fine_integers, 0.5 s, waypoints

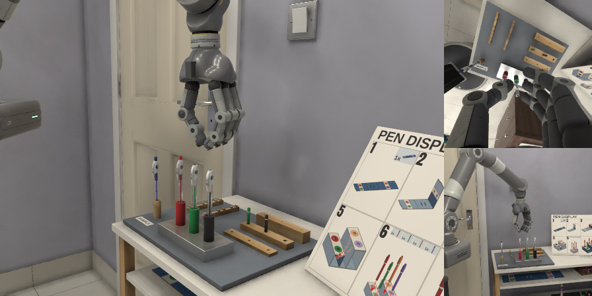R 626 -117 987, 6 -1 -100, 86 -51 5, 16, tips 0 -21 176, 30 18 178, 0 19 178, -30 18 178. Base. Camera 648 -931 1118, 1 98 -19, 100 0 3
62604,-11721,98667,26955,15452,730,1647,0,-2100,17610,3034,1803,17786,0,1877,17786,-3034,1807,17827,0,0,0

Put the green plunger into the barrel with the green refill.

67271,-10300,96036,21502,22004,1381,1655,0,-2125,17606,3034,1807,17817,0,1853,17747,-3034,1799,17824,-7,0,1
